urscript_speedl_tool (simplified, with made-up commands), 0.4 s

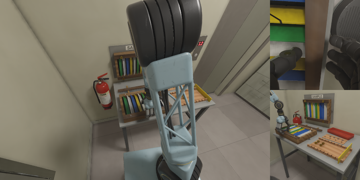R 111 718 478, 0 100 0, 25 0 -97, 50, tips 0 -38 176, 30 35 178, 0 35 178, -30 35 178. Base. Camera 796, 0 70 71, 100 0 0

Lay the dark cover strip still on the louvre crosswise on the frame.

speedl(in_tool([0.000, -0.002, 0.013, 0.00, 0.00, 0.00]), a=5)
rq_move(170)
set_thumb([0.000, 0.000, 0.000])
set_index([0.000, 0.000, 0.000])
set_middle([0.000, 0.000, 0.000])
set_ring([0.000, 0.000, 0.000])
set_base([0.000, 0.000, 0.000])
